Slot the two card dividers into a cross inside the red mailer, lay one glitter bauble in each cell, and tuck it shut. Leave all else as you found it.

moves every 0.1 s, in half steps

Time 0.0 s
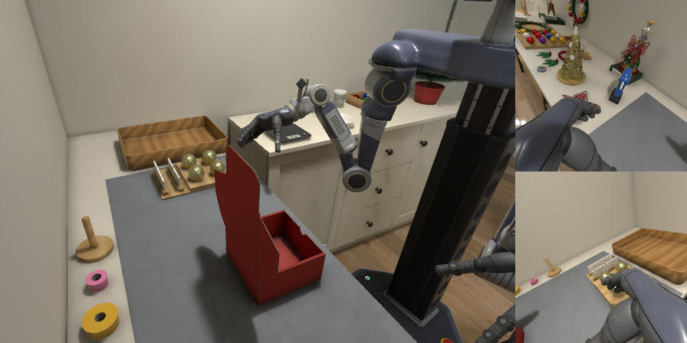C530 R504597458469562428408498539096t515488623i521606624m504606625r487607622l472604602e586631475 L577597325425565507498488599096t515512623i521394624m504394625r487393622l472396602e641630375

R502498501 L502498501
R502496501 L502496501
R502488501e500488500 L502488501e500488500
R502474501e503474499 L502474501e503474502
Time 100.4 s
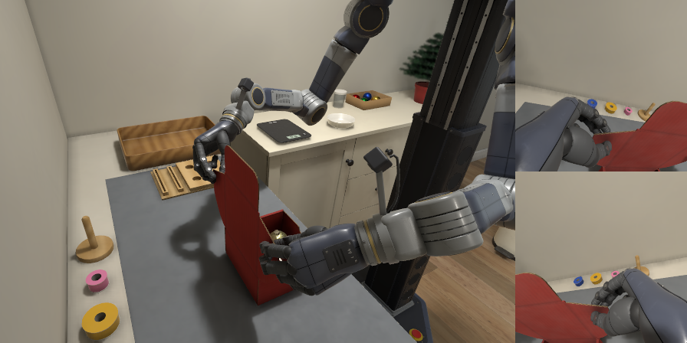C530 R479586396521558421403500474003t515537625i524555626m506555626r490540566l479539560e545582498 L508586342447557562576500565008t515465624i524443625m506442625r490460566l478461560e616582370

Rt500505499i500495499m500496499 Lt500496500i500505500m500505500
Ri499498499m500497498 Lt500496500i500505500m500505500
Rt500508497i499498499m499496497r500500497l500500498 Lt500496500i500504500m500505500
Rl501500497 Lt500498499i499501499m500501499
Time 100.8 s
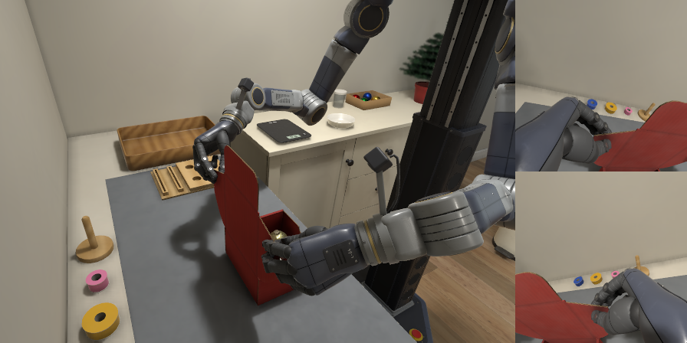C530 R479586396521558421403500474000t515539624i523552625m506554626r490540564l478539559e545582498 L508586341447557562576500565000t515462625i524448626m506446626r490460566l478461560e616582370

Rt501508498i499497499m499494498r500500497 Lt500493497i499503498m500502498r500499498l501499498
Rr500500497l501501497 Lr500500497
R505500503500510500500 L505500504500490500500t500492498m500504499r500500497l501500497
R511500505500522500500t501508497i500497499r500500497l500500498 L508500506500478500500r500500497l500500498
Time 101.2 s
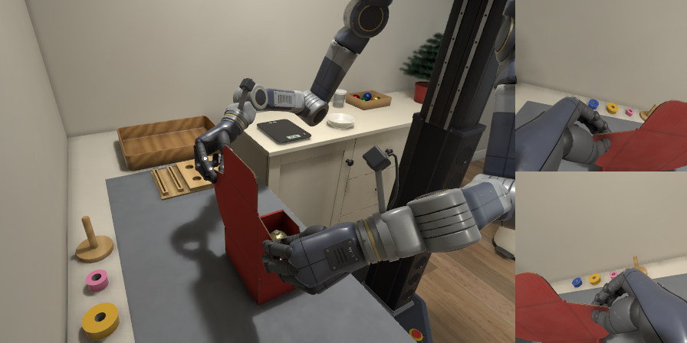C530 R480586396517557420402500479000t515539625i523552625m506553626r490540561l479540555e546583498 L508586342444557560573500569000t515460624i524448625m506446625r490460563l479461557e616582371

R515500505500530500500m500494497r500500497l500500498 L512498508500470500500m500504498r500500497l500500498
R515500505500536500500 L513498509500466500500r500500497l500500498
R513500504500538500500 L513500511500464500500
R513500504500538500500r500501499l500501499 L511500510500462500500t501494498r500499497l500499498
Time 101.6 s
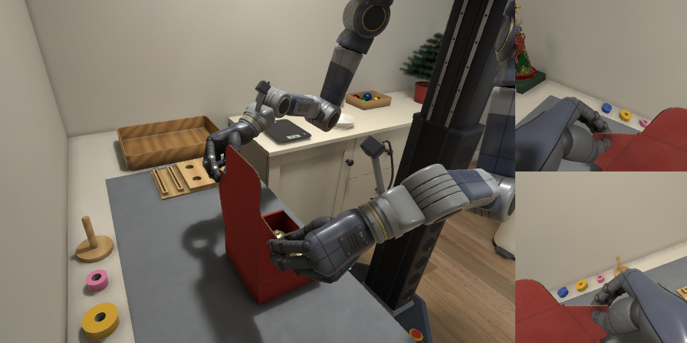C530 R482586397495558418400500506000t515539624i524551625m506554627r490540559l479540553e556586495 L510586343430557543552500585000t515460624i524448625m507445626r490460560l479461555e620586382

R516500503500538500500 L511498510500462500500
R517500502500538500500 L512498512500464500500m499507497l500499498
R517500502500536500500i499499499r499501499 L513500515500464500500
R520500501500536500500 L512500517500464500500i499502500r499499499l500499499
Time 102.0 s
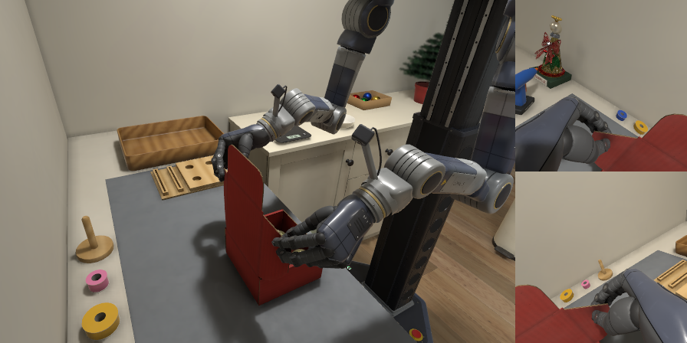C530 R484586397476558422405500530000t515539624i523551625m507555627r490541558l478541553e560587492 L512586344422557525530499595000t515460624i524448625m507444626r490459558l478459553e623589393

R518500500500536500500 L509500518500464500500
R519500498500534500500 L508500520500468500500
R526498493498524499500 L509498527500476500500
R535498488498514499500 L510498538500486500500
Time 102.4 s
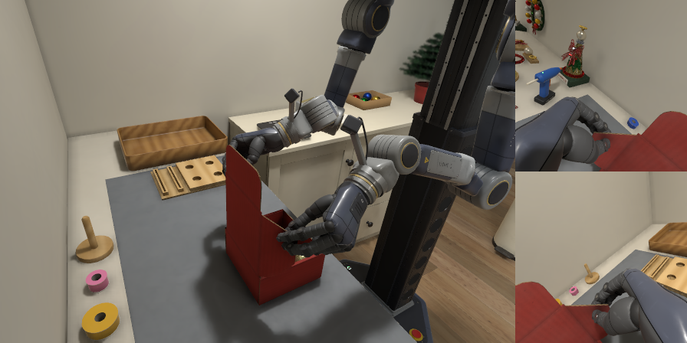C530 R489586397457557430415500553000t515540624i523552625m506554627r490542558l478541553e558587487 L514586349418557505506500600000t515460624i523448626m507445626r490458558l478459552e625589397

R541500480t502507498m499491495r500501500 L507500546
R542502474500498500500 L502502550501502498500
R542508483t501507498i500496499m500494497 L509510545501504498500
R542514496i500496499m500496498 L520516537t501493498m499502499r500499500
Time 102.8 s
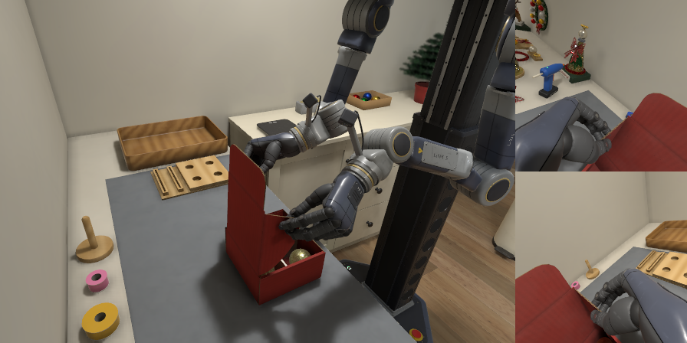C530 R497587393456557431416500554000t517538625i524555626m507551625r490542558l478541553e558586485 L516587357418557505505500600000t516461625i524445627m506448624r490458558l478459552e629589401

R542522505501498498500 L527524531
R541528511 L531530528499502497500
R539534512504496497500t498509497m499496498 L531536524500502496500
R533536510504496497500 L526538519500504496500t499492497i499508497m500501499
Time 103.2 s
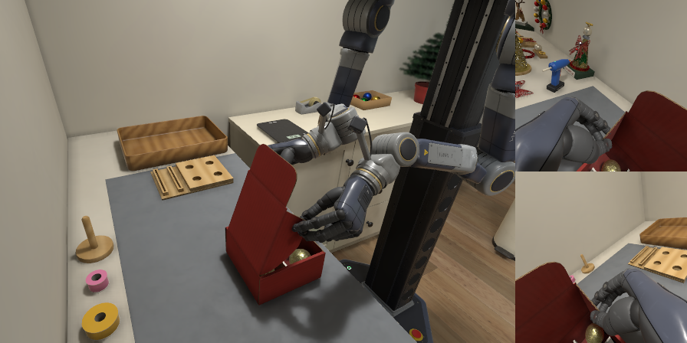C530 R505593396456558431416500554001t516538625i525556626m506552625r490542558l478541553e564588489 L523593362419558504505500600001t517462625i525443627m506448625r490458558l478459552e636588409

R530540511504494497500 L524542519500506496500
R529544510504494495500 L522544518501506494500
R523544507504494495500 L520546514502506492500m501500500
R520546505507492495500t500510497i498493498m500497499 L516548512500506491500
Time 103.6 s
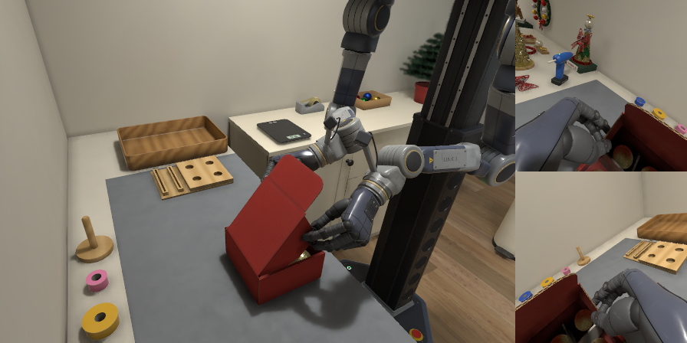C530 R510602399459561432414500552002t515537625i525557626m506552625r490542558l478541553e570589493 L528601365421561506508500600002t516462625i526443627m506448624r490458558l478459552e642586416

R515548505510490494500 L511550510501508489500t500492498m500502500
R512546503508490493500 L507548508501510489500
R508530502504492495500 L503534508499508493500
R504512500
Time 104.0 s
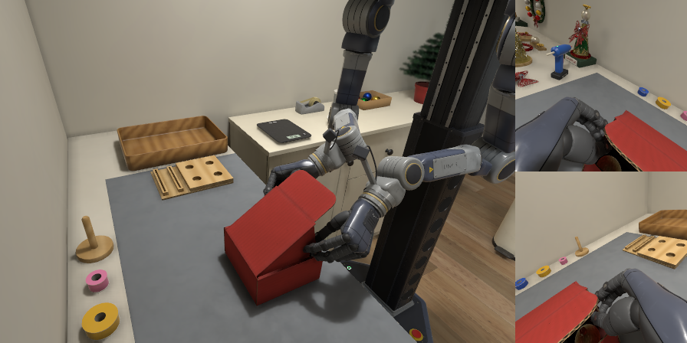C530 R512609400464565433412500548003t515537625i525558627m506551626r490542558l478541553e573589496 L530609366424565509512501599003t515464625i526443627m506450624r490457558l478459552e644585418

L500506504
Rt502511497i497491497m500498499
Lt502490497i497509497
Rt501507498i499494498m500499499 Lt501493498i498506498
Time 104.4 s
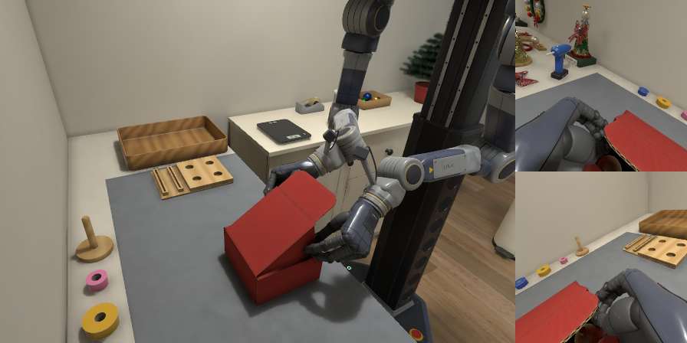C530 R512609400464565433412500548003t515537625i524558627m506551625r490542558l478541553e573589496 L530609366424565509512501599003t516464625i525443627m506450624r490457558l478459552e644585418

Rt500502500i500499500m500499500 Lt500498500i500501500
Rt500499500i501501500m500501500 Lt500501500i500499500m500499500
Rt500498500i500502500m500503500 Lt500502500i500498500m500497500
Rt499497499i500503499m500504500 L499502502501502498500t500504499i500497499m500496500
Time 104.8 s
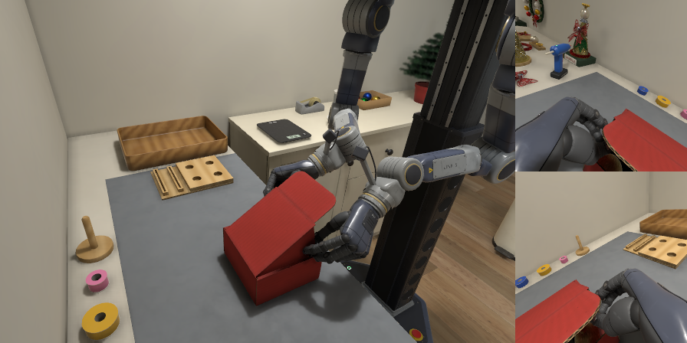C530 R513610400464565433412500547007t515535625i525560627m506553625r490542558l478541553e573589496 L530610366425565510513500599007t516466625i526440627m506448624r490457558l478459552e644585418

R500500500t499495499i500505499m500508500r500500501l500500501 Lt499505499i500495499m500493500r500500501l500500501
Rt500488499i499513499m500515500r500498503l500499503 Lt499508499i500489499m500487501r500501504
R502500501t500482500i499517498m500518500r500498504l500499504 Lt500506500i499491499l501503503
Rt500477500i498523498m500520500r500498504l500500503 Lt500503500i498496499r500499504l500501503
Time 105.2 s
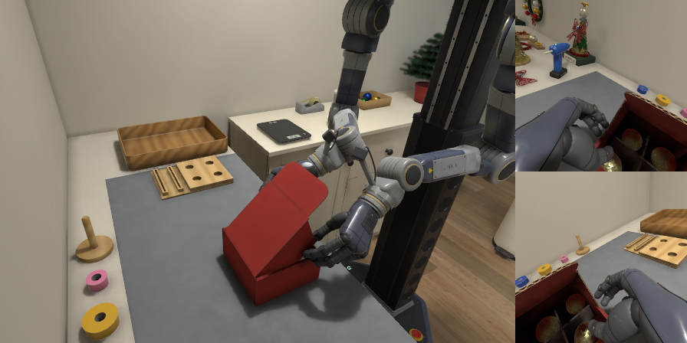C530 R512610399465565433412500547031t515524625i524572626m506567625r490541560l478540555e573589496 L530610366425566510513500599024t515473625i525431626m506437625r490458561l478459554e644585418

Rt500479500i499519499m500523500r500499503l500500502 Li498502500r500500502
Rr500500502l501500502 Lm500499500r500500502l500500502
Ri500504501r500500502 Lr500500502
Rt500498500r500500502 Li500501500r500500502l501500502
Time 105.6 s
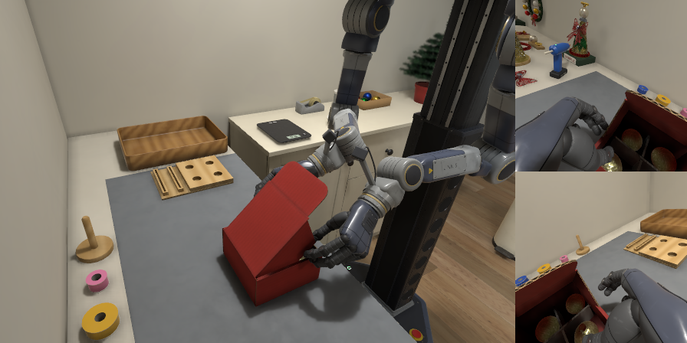C530 R513610399465565433412500547073t515503625i524591625m506590625r490540564l479540558e573589496 L530610366425566510513500599025t515473625i524433626m506434625r490458564l478460557e644585418

Rr500500502l500500501
R505498503l500499501 L505498504r500501501l500500502
R519494511 L515494510
R527488522 L526488511
R519482534 L530482506r500501501l501501501
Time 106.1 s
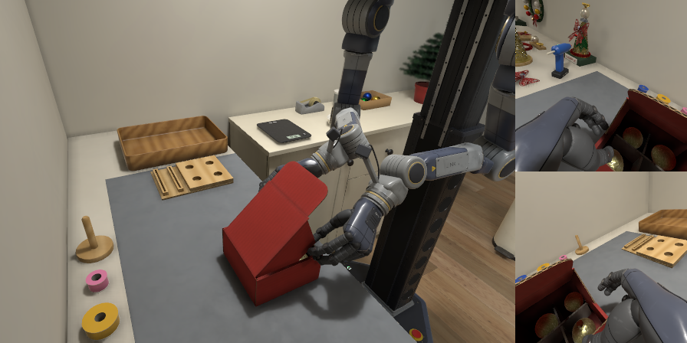C530 R515609401465565433412500547073t515503625i523591626m506590625r490540566l478539559e576589498 L531609367425566510513500599025t515473625i524433626m506434625r490459565l478460559e646584420

R500476549 L530476493
R478468567 L527464469
R463466571502496501500 L524452452
R459474551504486502500 L518442451498502499500
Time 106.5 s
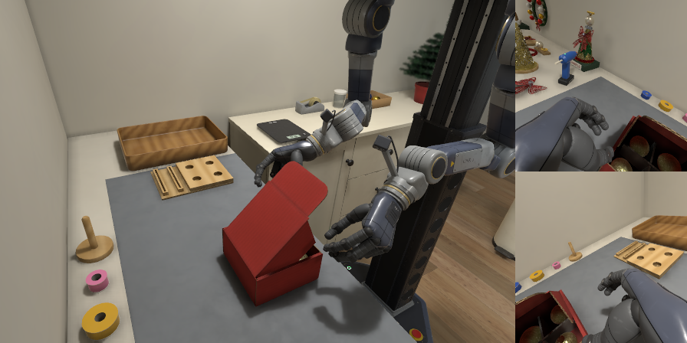C530 R512602415466566433411500546073t515503625i523591626m506590625r490540566l478539559e588587505 L538601362425566510513500599025t515473625i524433626m506434625r490460566l479461560e648583420

R464484527504476502500 L513440460495504497500
R471490513505470503500 L505452476489512495500
R479494506507466504500 L501464489483518494500
R481494502507464504500 L497468496479522492500
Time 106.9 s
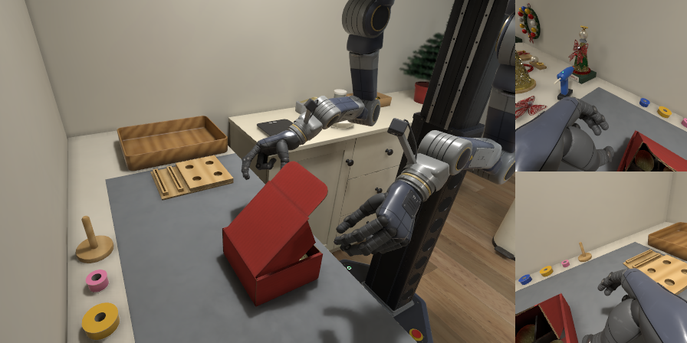C530 R506600418478568430404498528073t515503625i523591626m506590625r490540566l478539559e592586505 L540591356428568511520505598025t515473625i524433626m506434625r490460566l479461560e644585416

R479496501507462504500 L494466499478522491500
R479498498507462504500 L492466503480520490500
R478498496505464503500 L491464505480520490500
R478496494505464503500 L491464505479522492500
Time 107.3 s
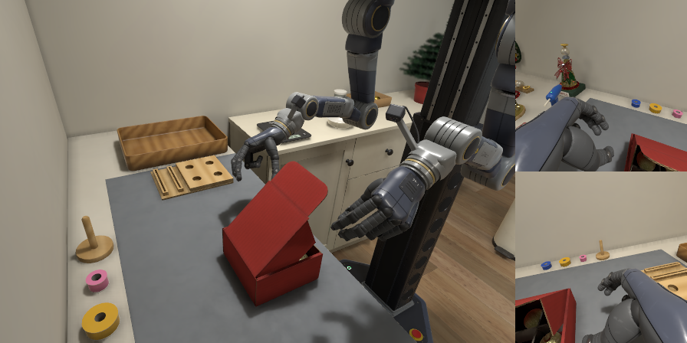C530 R501600418498571430400495497073t515503625i523591626m506590625r490540566l478539559e588588501 L538583356436576511538520590025t515473625i524433626m506434625r490460566l479461560e640587412

R479496492507462504500 L490464506479522492500
R479498492507462504500 L490464506479522492500
R479498492507462504500 L490464506479522492500
R478496491506462505500 L490466506479520492500
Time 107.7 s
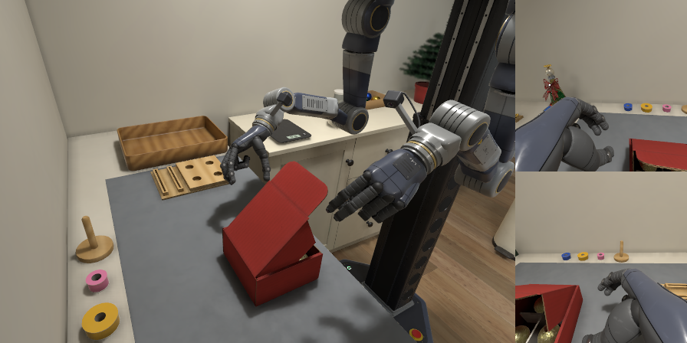C530 R497600416514575435404494473073t515503625i523591626m506590625r490540566l478539559e577589495 L536577356442581509552529580025t515473625i524433626m506434625r490460566l479461560e633588407

R478496491505464504500 L490464506480520490500
R479498492505464503500 L492464507480522490500
R479498492507464504500 L492466507479522492500
R478498491507464504500 L491470509479520492500
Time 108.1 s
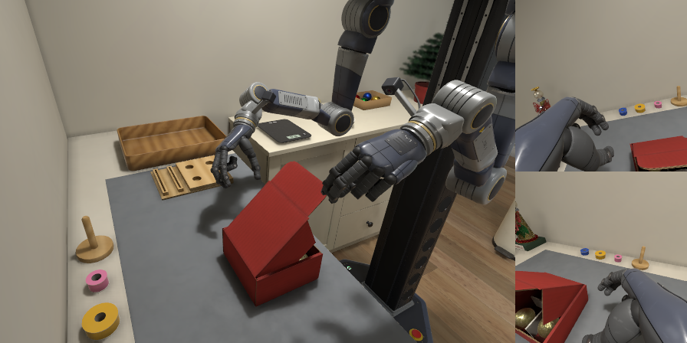C530 R492599414529578444416493446073t515503625i523591626m506590625r490540566l478539559e563588489 L534569357449586505567536565025t515473625i524433626m506434625r490460566l479461560e625589401

R480498490507462504500e427482486 L489472513479522492500
R483500489507464504500 L488474514480522490500
R483502489507464504500 L486474520480518490500
R486502487505464503500 L476472540483510489500
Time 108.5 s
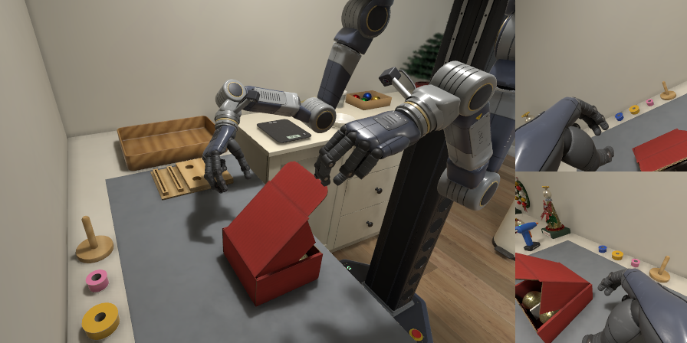C530 R488600412542582461437495422073t515503625i523591626m506590625r490540566l478539559e548583485 L531563360456590498580540545025t515473625i524433626m506434625r490460566l479461560e617588395

R486504484505466503500 L470474557484502488500
R482512473505472503500 L465480572485496486500
R483522458504478502500 L462488582485492486500
R491542436 L461494583486492488500
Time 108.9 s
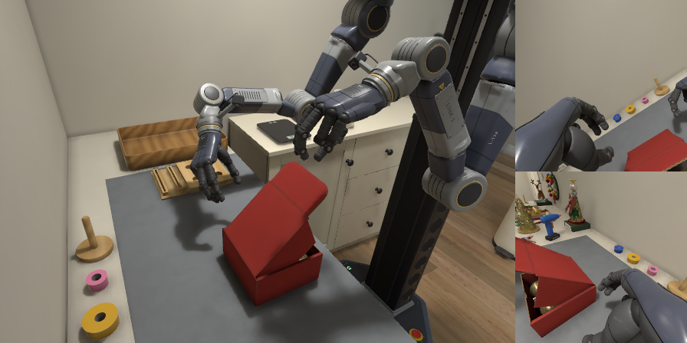C530 R484603406549583474456497410073t515503625i523591626m506590625r490540566l478539559e535575480 L523559375466593486583537542025t515473625i524433626m506434625r490460566l479461560e605586391

R499554424 L465496576487494489500
R505550431 L474496563489494490500
R505538449501502503500 L482496545492496494500
R505520476 L491496522
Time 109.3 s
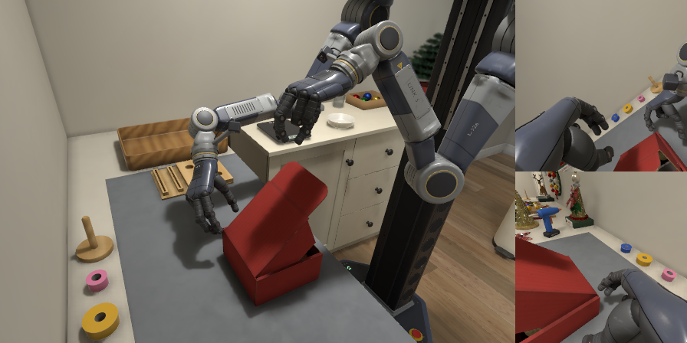C530 R484614392549584475458498409073t515503625i523591626m506590625r490540566l478539559e532571472 L516558388473594477583534543025t515473625i524433626m506434625r490460566l479461560e594582393

R503504495
hold
hold
hold
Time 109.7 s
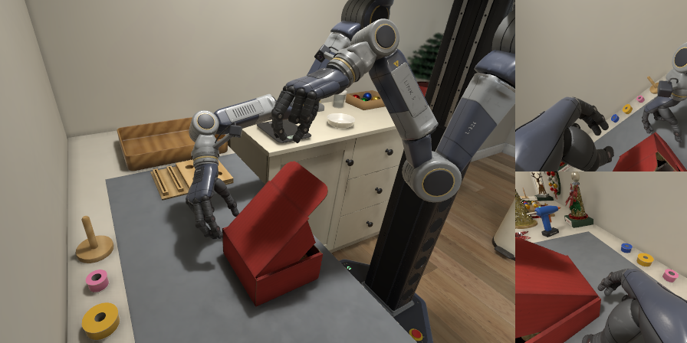C530 R484614391548584475457497410073t515503625i523591626m506590625r490540566l478539559e532571472 L516558389473594477584534543025t515473625i524433626m506434625r490460566l479461560e594582393

hold
L503502499
R503496499
hold
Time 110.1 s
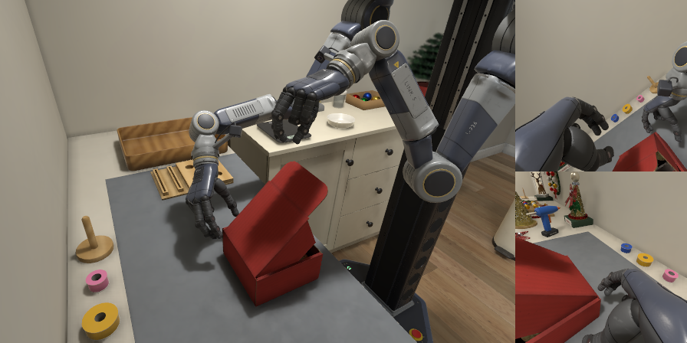C530 R484614391548584475457497410073t515503625i523591626m506590625r490540566l478539559e532571472 L516558389473594477584534543025t515473625i524433626m506434625r490460566l479461560e594582393

hold
hold
R508506497t500493500i500507500m500508500 L518516509496498509500t500498500i500501500m500501500
R514514494500498500500t500485498i500515498m500516500 L534534517489498517500
R520514492 L547544523486500524500t500499500i500501500
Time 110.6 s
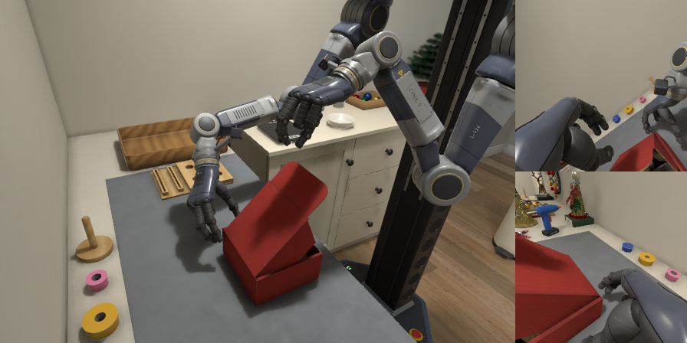C530 R485616390548584475458498409087t515496625i524598626m506598626r490540566l478539559e533571472 L519562390468591473581541542023t515472625i524434626m506435625r490460566l479461560e604586395

R517510493i500508499 L551546523487500527500
R516508495 L542544518489498523500
R513508495m500501500 L527538513490500520500
R511510496 L505538503
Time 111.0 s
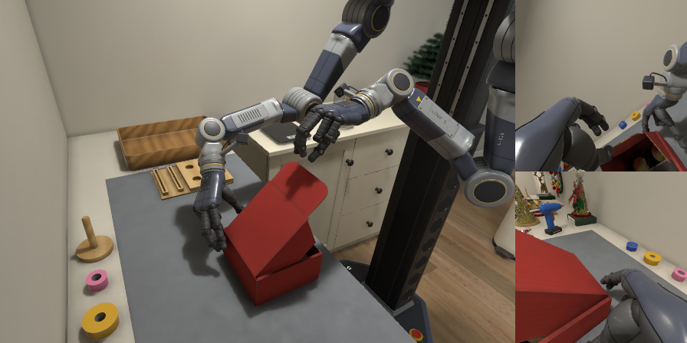C530 R488618389548584475458497409096t515488623i524606624m506606625r490540566l478539559e535572471 L527570394454582466573557539022t515472625i524434626m506435625r490460566l479461560e632589400

R511508496 L490536493
R511508496 L482534487
R510506498 L484528488
R509502500 L493516492
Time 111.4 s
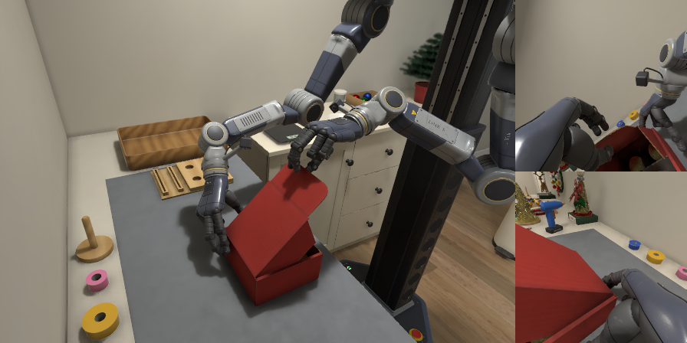C530 R490620388548584475458498409096t515488623i524606624m506606625r490540566l478539559e536573471 L524579392452580465571559537022t515472625i524434626m506435625r490460566l479461560e636588401

hold
hold
hold
hold
hold
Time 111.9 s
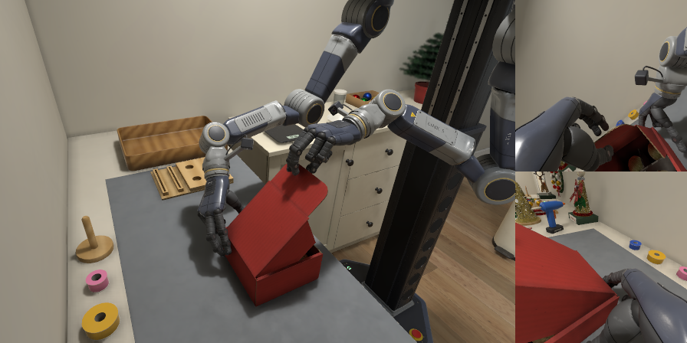C530 R491620388548584475458498409096t515488623i524606624m506606625r490540566l478539559e536574471 L523579391452580465571559537022t515472625i524434626m506435625r490460566l479461560e636588401

L501498503
hold
hold
L502498501
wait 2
Lt500495500i500506500m500504500
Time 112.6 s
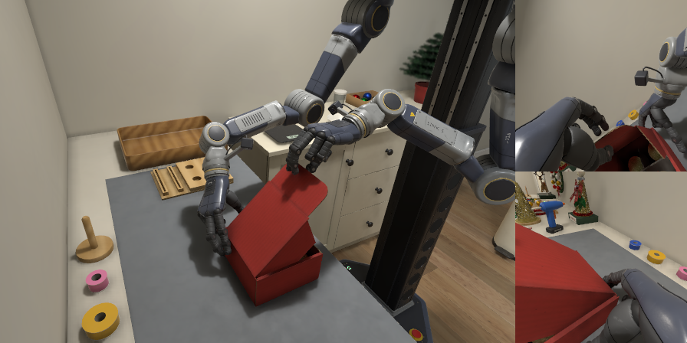C530 R491620388548584475458498409096t515488623i524606624m506606625r490540566l478539559e536574471 L523579391452580465571559537022t515472625i524435626m506435625r490460566l479461560e636588401

hold
Lt500495500i500506500m500504500
Lt500495500i500506500m500504500
Lt500495500i500506500m500504500
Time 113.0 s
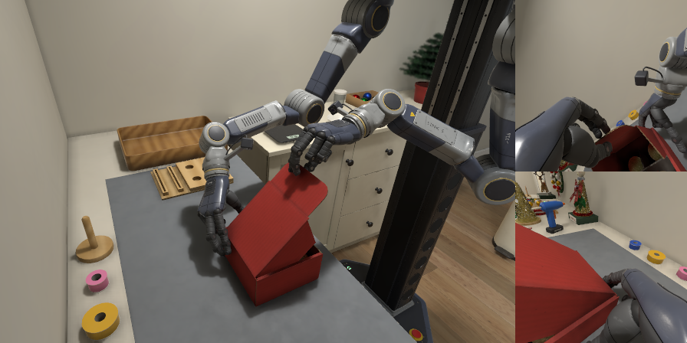C530 R491620388548584475458498409096t515488623i524606624m506606625r490540566l478539559e536574471 L523579391452580465571559537009t515465625i524443626m506440625r490460566l479461560e636588401

Lt500495499i500507499m500505500
Lt500495499i500506499m500505500
Lt500495500m500505500
L502500501497500505500t500501500i499500500m500505500
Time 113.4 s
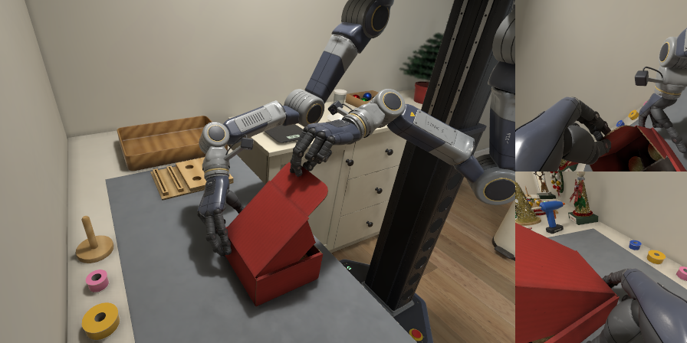C530 R491620388548584475458498409096t515488623i524606624m506606625r490540566l478539559e536574471 L523579391451580465571560537000t515462625i524447626m506446625r490460566l479461560e636588401

L504502502492498516500t500499499i499502499m500500499
L506504501488498525500t500494497i499504498m500501498r500500499l500499499
L508506502485500531500t501489496i499506498m500502498r500500497l501500497
L507506504481500533500t501489496m500504498
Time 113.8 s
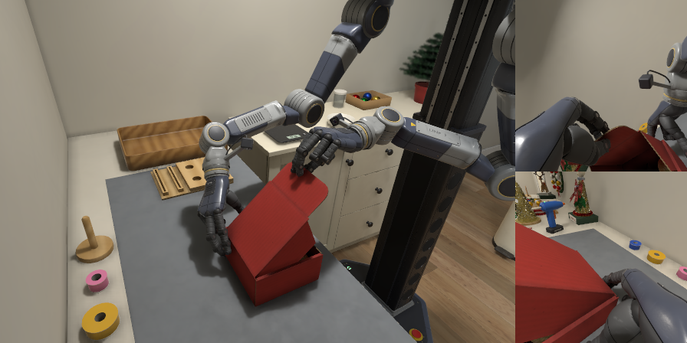C530 R491620388548584475458498409096t515488623i524606624m506606625r490540566l478539559e536574471 L524579391440568458560573533000t515461624i524448625m506447624r490460565l479461559e644587403

L505508503481500533500t501490497r500500497l501500497
L503508504483502534500i498506498r500500497l501500497
L502510501484500532500
L498516499484500532500r500500497l500500498
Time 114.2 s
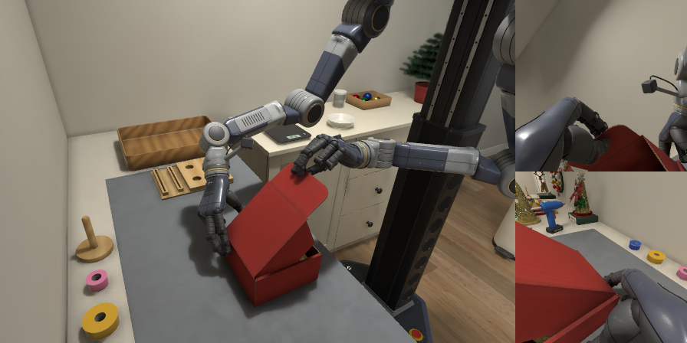C530 R491620388548584475458497409096t515488623i523607624m506606625r490540566l478539559e536573471 L524581391424542450537591520000t515460623i524448626m506447624r490460561l480461555e649585403

R502500501500498500500 L491526496485500531500
L487538494486500529500t501492497r500499497l500500498
Ri502496502 L485548490487500527500
Ri503494502 L483548489486500524500
